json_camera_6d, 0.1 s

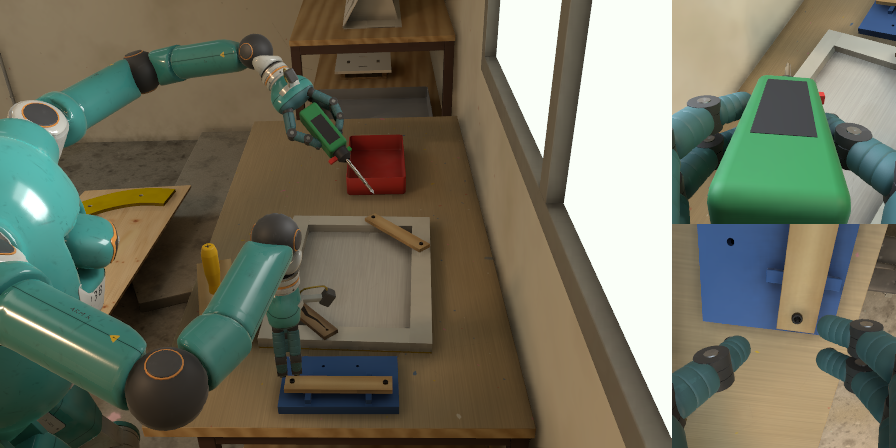R -79 217 1150, 4 84 53, 13 53 -84, 41, tips 0 -30 146, 12 28 147, -12 28 147. L -19 -177 1387, 63 75 -20, -78 60 -18, 35, tips 0 27 144, 12 -26 146, -12 -26 146. Base. Camera 870, -5 -85 -52
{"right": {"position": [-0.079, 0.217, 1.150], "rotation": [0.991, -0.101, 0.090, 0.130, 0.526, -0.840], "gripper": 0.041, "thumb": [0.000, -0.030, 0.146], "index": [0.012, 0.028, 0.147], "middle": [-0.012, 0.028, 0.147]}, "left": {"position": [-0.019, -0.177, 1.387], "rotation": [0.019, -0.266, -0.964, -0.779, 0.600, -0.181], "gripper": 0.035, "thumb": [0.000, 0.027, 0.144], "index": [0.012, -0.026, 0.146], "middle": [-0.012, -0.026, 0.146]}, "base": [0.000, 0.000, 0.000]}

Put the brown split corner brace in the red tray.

{"right": {"position": [-0.077, 0.195, 1.181], "rotation": [0.996, 0.015, -0.084, -0.079, 0.530, -0.844], "gripper": 0.043, "thumb": [0.000, -0.031, 0.146], "index": [0.012, 0.029, 0.147], "middle": [-0.012, 0.029, 0.147]}, "left": {"position": [-0.019, -0.178, 1.388], "rotation": [0.019, -0.266, -0.964, -0.779, 0.600, -0.181], "gripper": 0.020, "thumb": [0.000, -0.008, 0.128], "index": [0.012, 0.002, 0.135], "middle": [-0.012, 0.002, 0.135]}, "base": [0.000, 0.000, 0.000]}
